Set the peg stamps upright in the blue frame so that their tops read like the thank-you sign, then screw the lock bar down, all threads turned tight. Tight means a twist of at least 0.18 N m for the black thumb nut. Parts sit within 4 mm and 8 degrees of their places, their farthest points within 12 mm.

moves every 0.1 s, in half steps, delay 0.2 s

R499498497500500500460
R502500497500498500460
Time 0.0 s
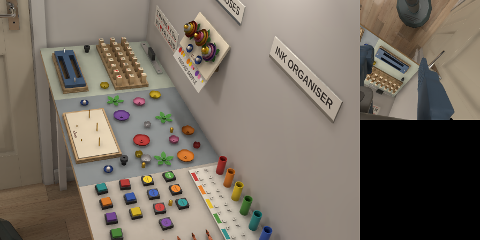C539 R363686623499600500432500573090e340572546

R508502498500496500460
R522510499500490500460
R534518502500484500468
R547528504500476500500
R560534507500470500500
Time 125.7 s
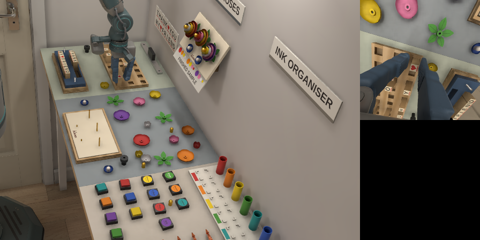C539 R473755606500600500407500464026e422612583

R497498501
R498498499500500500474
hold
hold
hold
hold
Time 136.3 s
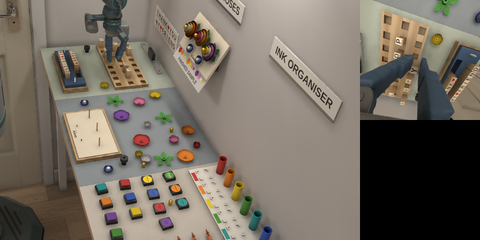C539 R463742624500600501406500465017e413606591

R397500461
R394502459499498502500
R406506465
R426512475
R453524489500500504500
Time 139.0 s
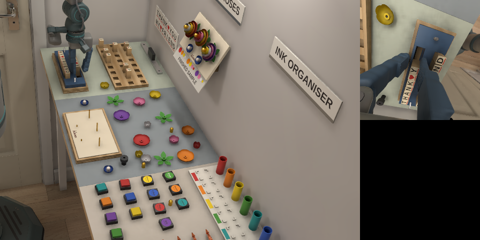C539 R431755615498600500407498464026e406602595

R498486499
R498474499
R503458499
R512452503
R536462511
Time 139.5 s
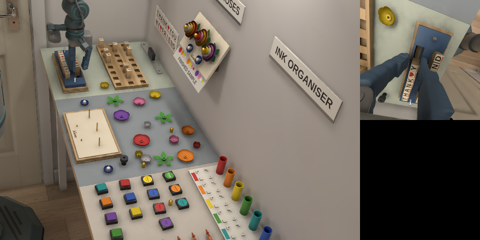C539 R431752615498600500407498463026e404601594

R561482520
R584494527
R600498532499502497500
R606496534
R606498534
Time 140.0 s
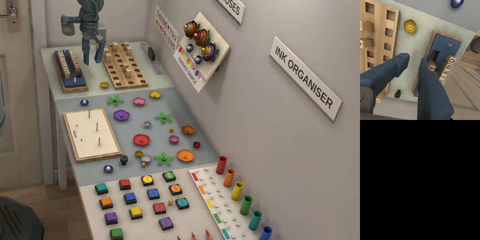C539 R446746620498600500407498464026e405600591

R603498532502500497500
R595500529
R569504522
R543510515
R519512507
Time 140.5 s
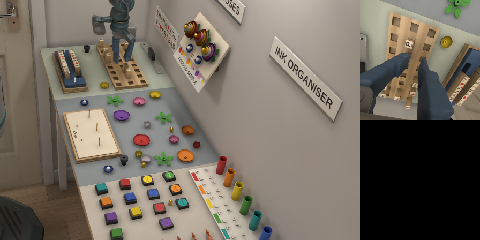C539 R473746628499600500407499464026e416612593

R506508502
R498504499
hold
hold
hold
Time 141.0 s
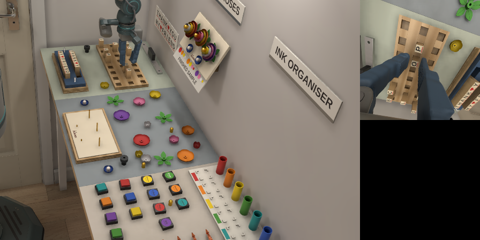C539 R477749629499600500407500464026e420617594

R498502499500502500500
R498508499
R498520499
R498526499
R500526500
R500518500
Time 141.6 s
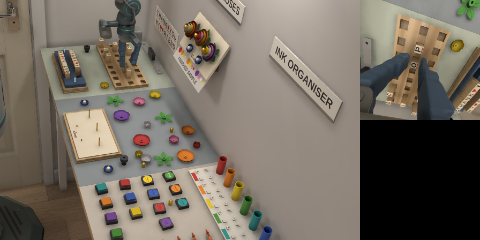C539 R477751629500600500406500465026e420618595

R500510500
R500502500
hold
R497498501500500500474
hold
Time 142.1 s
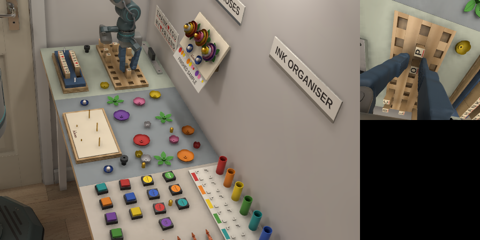C539 R477756629499600500406500465026e422622596

hold
hold
hold
hold
R498486499
R498470499
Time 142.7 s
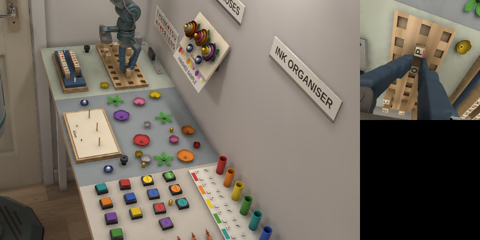C539 R477756630499600500406500465017e422622596

R498446499
R495430497
R483434489
R467450481
R441474470
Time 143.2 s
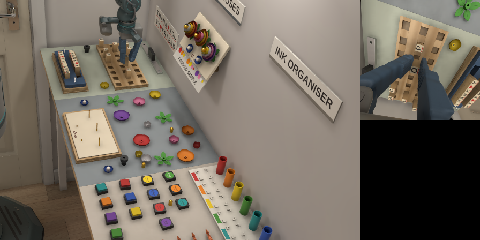C539 R477745629500600501406500465017e419616594

R417490459
R401500451499498502500
R396500448
R394500447
R396500448
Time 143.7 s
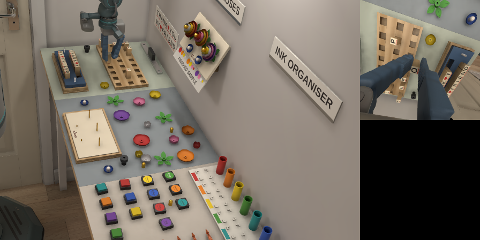C539 R458741620500600500407500464017e410602589

R409504457498498503500
R428512469
R455524486
R475532498
R489526502
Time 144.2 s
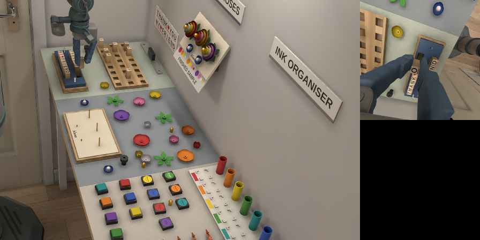C539 R435743609499600499407499463017e401594586

R496514500502500501500
hold
hold
R498498499
hold
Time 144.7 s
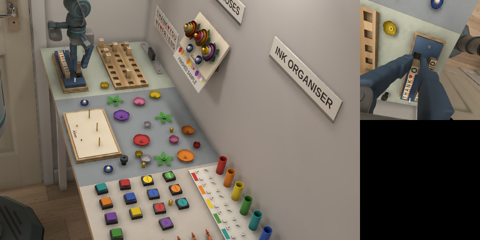C539 R433748610498600500407498463017e404597589

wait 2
R497504501
R499512502
R498518503
R497522505
R495522504
R495520504
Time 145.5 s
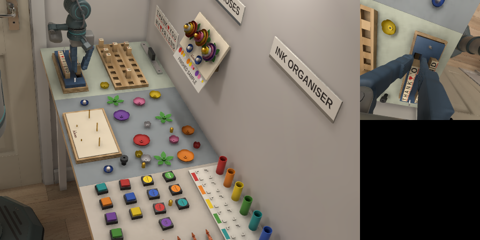C539 R433751610498600500407498463017e405599590

R498512503
R499504502501500498510
R498500499501500498509
R497500498500500500500
hold
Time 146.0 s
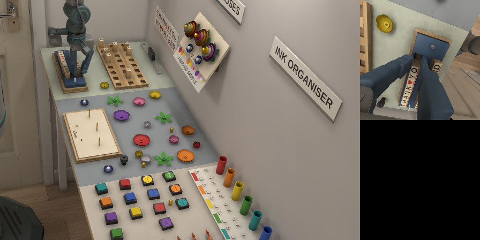C539 R433755611498600500407498463017e407602593

R498498499
hold
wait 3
R497486498
R497472498
R499458502
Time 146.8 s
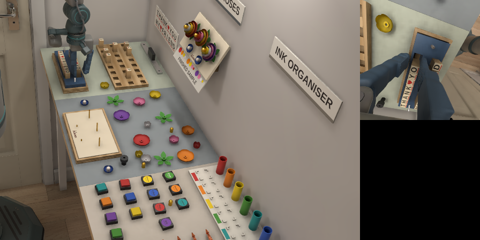C539 R433755611498600500407498463026e407602593

R504452512
R516464534
R528482558
R539494581501502498500
R545498594
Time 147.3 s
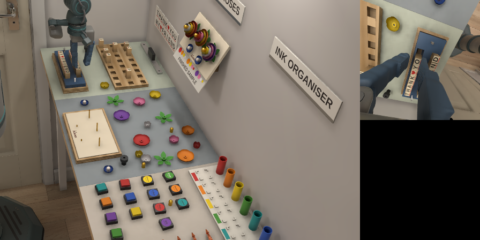C539 R434746614498600500407498464026e402597590

R549498602
R550498600501500498500
R546498595
R542498588501502498500
R532506565
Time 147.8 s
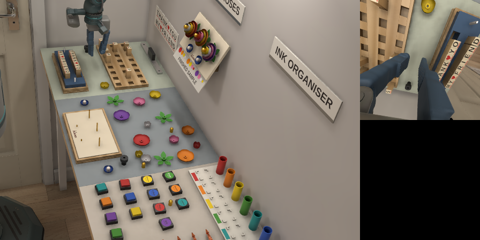C539 R446746638499600500407499464026e404606601

R521512542
R508512517
R501506506
R498504499
R499500497501500498500
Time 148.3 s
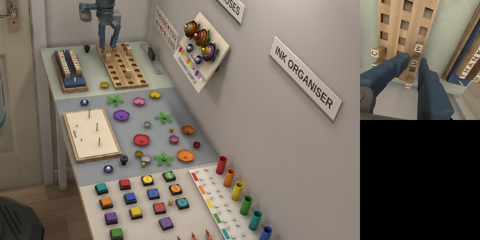C539 R454748654499600500406499465026e407615608

hold
R499498497
hold
hold
hold
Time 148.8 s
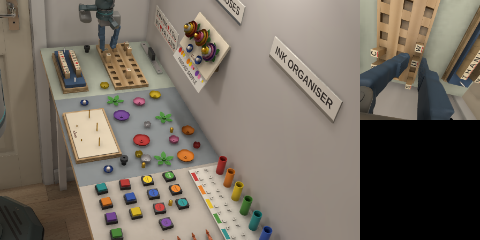C539 R454749654500600500406500465026e407615608

hold
hold
R499496497
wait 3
R499502497
R501508498
R501518498
R501524498
R501524498
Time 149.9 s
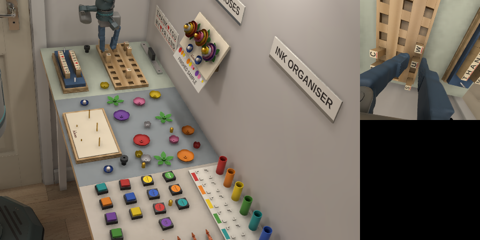C539 R454750653500600500406500465026e407616609

R500518500
R498510499
hold
hold
R499498497
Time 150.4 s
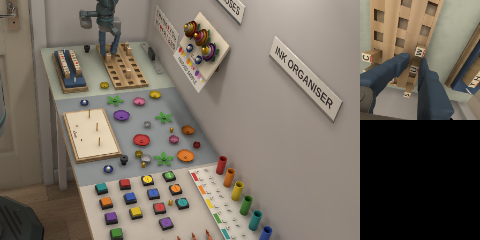C539 R455755654500600500406500465026e409620610

R499498497500500500474
hold
hold
R498498499
hold
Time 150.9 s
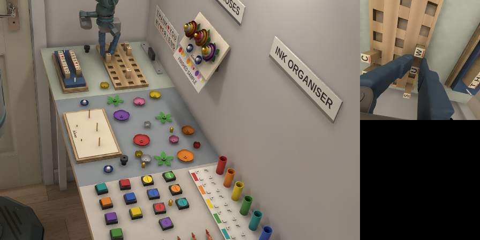C539 R455756653500600500406500465017e409620610

hold
R498486499
R498472499
R499448497
R500432496
R496432483
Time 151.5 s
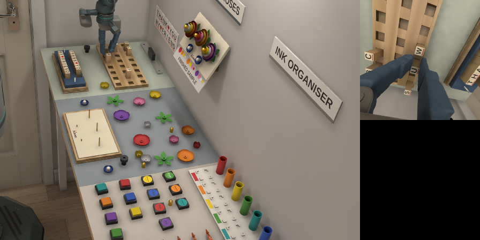C539 R454752654500600500406500465017e408618610

R493450467
R487472438
R483490414499498502500
R478498396
R475502390
